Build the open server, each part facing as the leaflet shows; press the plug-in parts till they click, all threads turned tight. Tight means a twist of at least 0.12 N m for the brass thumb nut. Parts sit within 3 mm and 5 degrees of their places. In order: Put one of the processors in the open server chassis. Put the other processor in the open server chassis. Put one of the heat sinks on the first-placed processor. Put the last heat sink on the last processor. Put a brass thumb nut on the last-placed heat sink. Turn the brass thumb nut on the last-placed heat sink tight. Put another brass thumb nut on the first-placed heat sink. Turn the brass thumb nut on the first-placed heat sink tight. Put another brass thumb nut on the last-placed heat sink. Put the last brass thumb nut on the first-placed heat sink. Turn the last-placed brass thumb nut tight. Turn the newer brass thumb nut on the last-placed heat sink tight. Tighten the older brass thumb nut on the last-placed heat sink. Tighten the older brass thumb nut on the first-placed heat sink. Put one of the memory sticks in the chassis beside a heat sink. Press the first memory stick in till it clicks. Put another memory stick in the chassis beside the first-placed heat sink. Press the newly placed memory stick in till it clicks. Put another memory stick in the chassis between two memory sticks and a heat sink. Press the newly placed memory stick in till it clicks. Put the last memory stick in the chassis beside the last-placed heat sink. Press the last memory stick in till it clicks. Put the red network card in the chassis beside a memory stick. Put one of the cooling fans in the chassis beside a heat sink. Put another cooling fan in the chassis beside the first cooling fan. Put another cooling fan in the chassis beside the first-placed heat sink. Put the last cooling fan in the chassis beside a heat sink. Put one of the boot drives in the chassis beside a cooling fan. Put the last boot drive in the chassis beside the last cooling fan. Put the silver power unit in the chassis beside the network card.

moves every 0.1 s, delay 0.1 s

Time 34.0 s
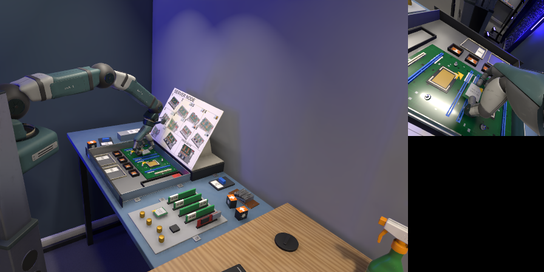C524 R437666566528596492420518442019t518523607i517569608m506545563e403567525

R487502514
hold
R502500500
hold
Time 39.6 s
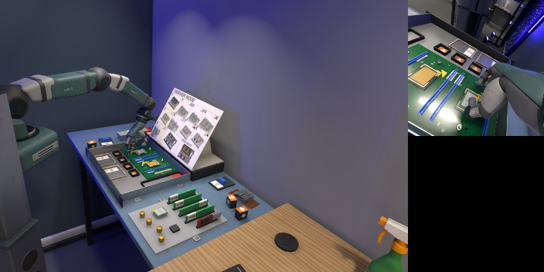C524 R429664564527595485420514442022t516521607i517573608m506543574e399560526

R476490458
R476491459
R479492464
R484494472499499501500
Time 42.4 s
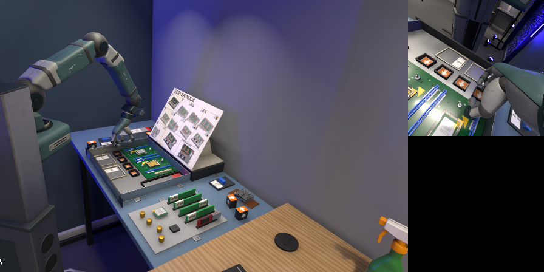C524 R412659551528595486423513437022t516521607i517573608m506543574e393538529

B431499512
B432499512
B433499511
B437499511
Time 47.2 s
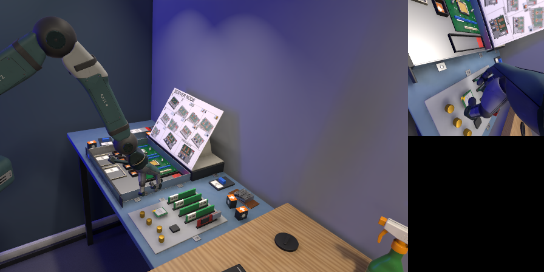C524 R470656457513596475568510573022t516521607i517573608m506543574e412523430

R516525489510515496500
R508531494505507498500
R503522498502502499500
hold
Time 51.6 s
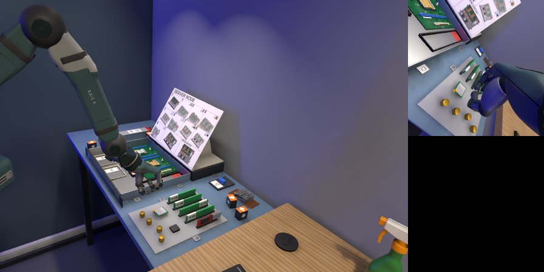C524 R467647451514598483578500563000t517536606i519555608m506543574e407515425

Rt500498500i500499500
Rt501501499i501497499m500500499 B500500497
Rt500504500i500498500m500500501 B500500487
Rt500504500m500500501 B500500471
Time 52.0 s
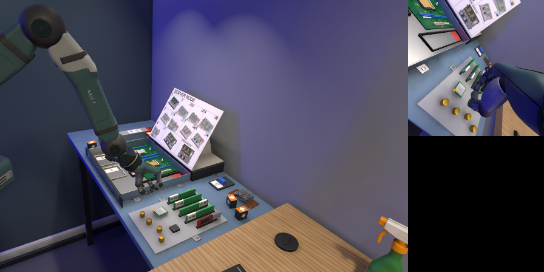C524 R468647449513598483579500562000t518537606i519552608m506543574e407515424

R501500499t500504500i500499500 B500500455
Rt500504500 B500500442
Rt500502500 B500500434
R500500500t500501499i500497498m500500499 B500500432
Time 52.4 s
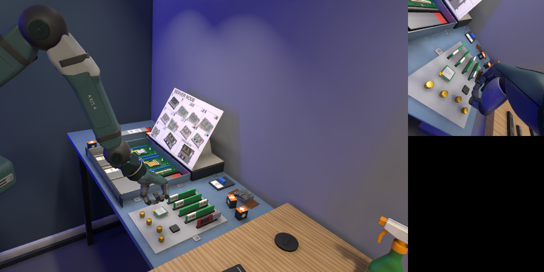C524 R478647426510598481589500546000t518540607i519552608m506543574e412515414

Rm500500497 B500500434
B500500440
Rm500500497 B500500450
Rm500500497 B500500465
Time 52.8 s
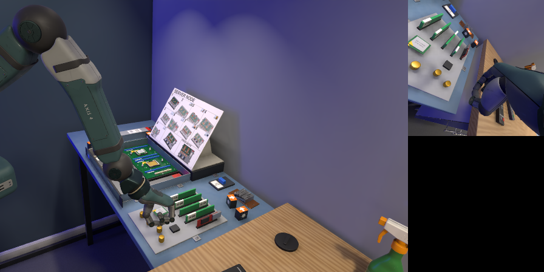C524 R482647406507598479595500531000t517539606i519551608m506543571e416515402

B500500482
R500500501m500500498 B497500490
B492500486
B489500478
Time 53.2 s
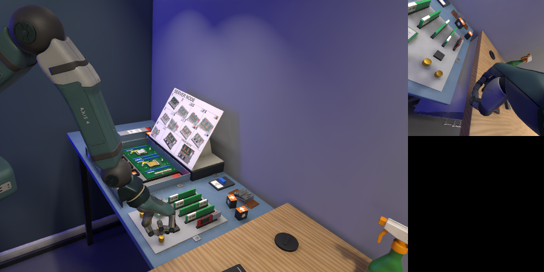C524 R483648398506598479596500527000t517539606i519551608m507543569e416515398

R499499498 B491500480
hold
hold
hold
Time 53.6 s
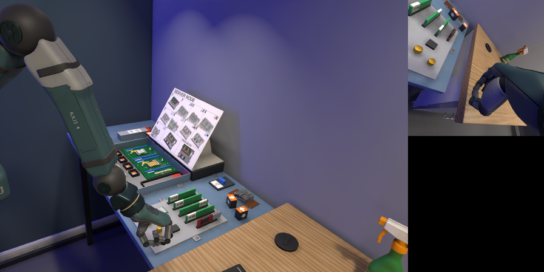C524 R482647391505598479597500523000t517539606i519551608m507543568e416515393

hold
R500500499
hold
hold
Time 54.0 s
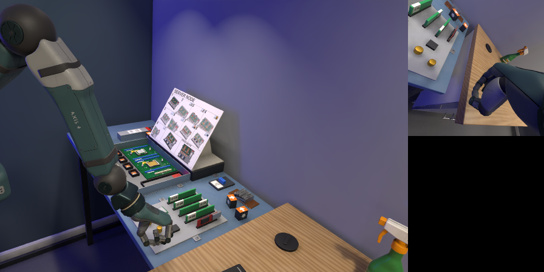C524 R482647391505598479597500523000t517539606i519551608m507543568e416515393

hold
hold
R498504513500497500500t500500499i500500499
R497508526500494500500t500493501i499508501m500500502
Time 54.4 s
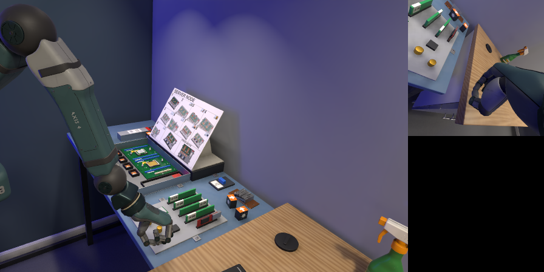C524 R481648393505598479597500525000t517539606i519551607m507543568e416515394

R496511537500492500500t500487501i498518501
R494513544500491500500t499485501i497520500m500500502
R494514548501490500500t499488501m500500502
R494514549500490500500i499506499m500500504
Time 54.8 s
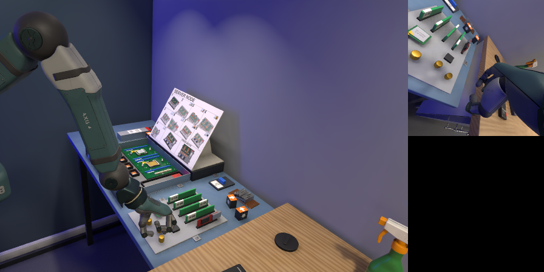C524 R480653410508598480593500538018t517524607i517571608m507543571e419519403

R494514549500489500500t500497499
R493514549500490500500
R493514549501490500500
R494514549501490500500
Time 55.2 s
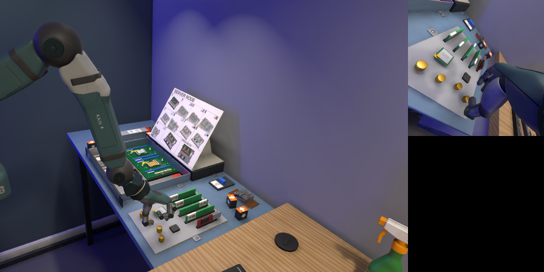C524 R478659430511598482586500552022t517521606i517573607m507543574e421524414

R494514549501490500500
R494514547501491500500
R494512541500492500500
R495509533500493500500
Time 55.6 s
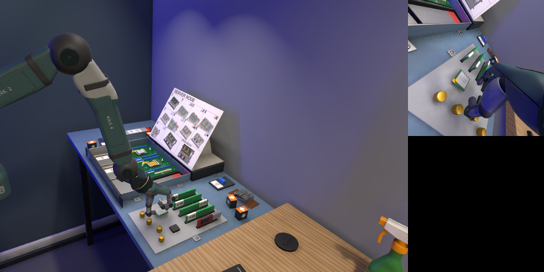C524 R477665449513598483578500563022t517521606i517573607m507543574e422531425

R496505520
hold
hold
hold
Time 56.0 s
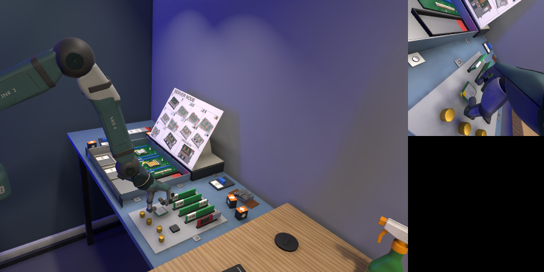C524 R476667454513598484576500565022t517521606i517573607m507543574e422532428

hold
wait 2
R500502501500500500500
R499504502
R499504501
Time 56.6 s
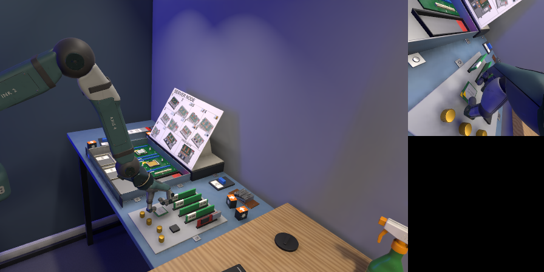C524 R476668455513598484576500565022t517521606i517573607m507543574e422533428

R500503500
R500506500
R500508500
R500506500
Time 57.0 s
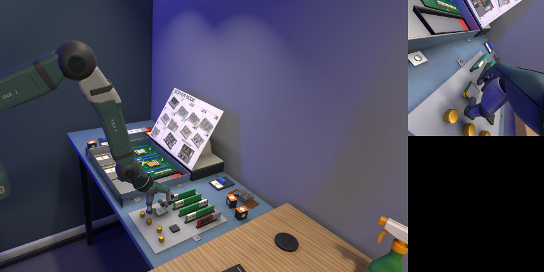C524 R476670455513598484576500565022t517521606i517573607m507543574e423535429

R500502500
hold
hold
hold
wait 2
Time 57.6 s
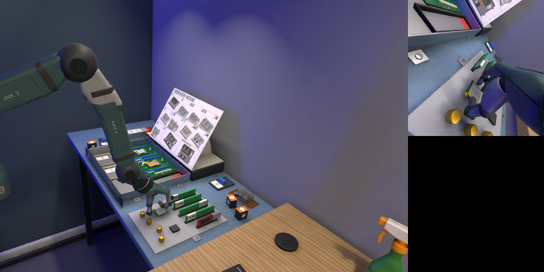C524 R476671455513598484576500565022t517521606i517573607m507543574e423535429

Rt500505500i500495500
hold
Ri500495500
Rt500499500i500499500
Rt500501499i500497499m500500499
Rt500503499i501495498m500500497
R500499500t500505499i501495498
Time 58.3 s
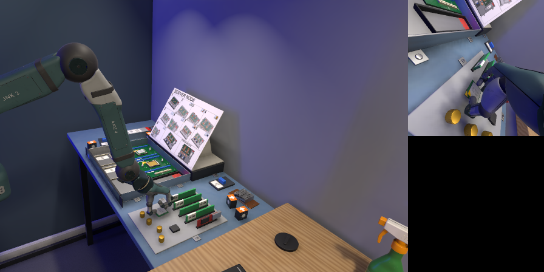C524 R476670455513598484576500565018t517523606i517570608m507543574e423535429

R500497500t500506498i501494498m500500497
R497491495m500500497
R490484486500502500500m500500497
R484477477500503500500i501493498m500500497
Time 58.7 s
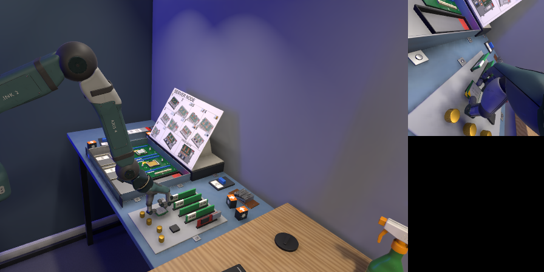C524 R475668454513598484576500565018t517523607i517570608m507544570e421531427

R480472470500504500500
R478469467500505500500t501506498m500500497
R477469466500505500500
R478471468500505500500m500500497
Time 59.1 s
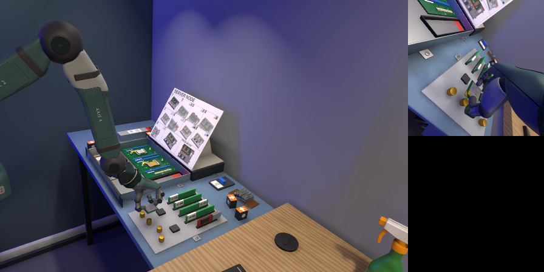C524 R465656441513598484580499560018t517523607i517570608m507544566e414518419

R482475472499505501500
R488483480
R495493490t500506498m500501499
R499499497500501500500
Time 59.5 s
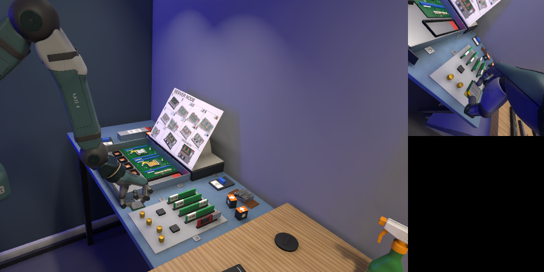C524 R458647432512598483583500556018t517523607i517569608m507544564e407510414

hold
hold
hold
hold
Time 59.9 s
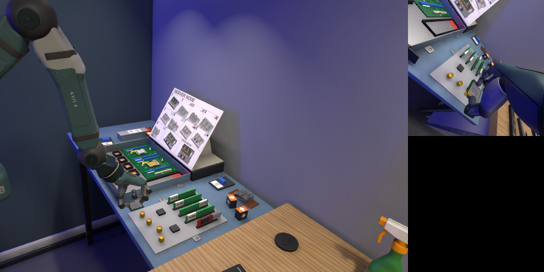C524 R458647431511598483583500555019t517523607i517569608m507544563e407510414

hold
B501500503
B504500510
B508500522
B512500535
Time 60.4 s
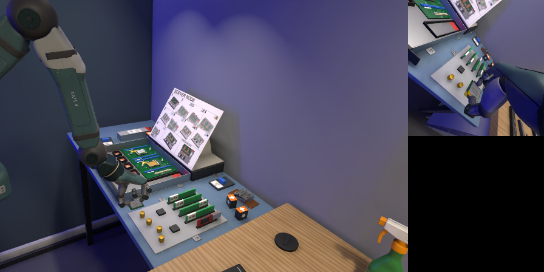C524 R458647436512598484582500557019t517523607i517569608m507544563e407510417

R500500501 B516501547
B519501556
R500500501 B522501563
B525502570
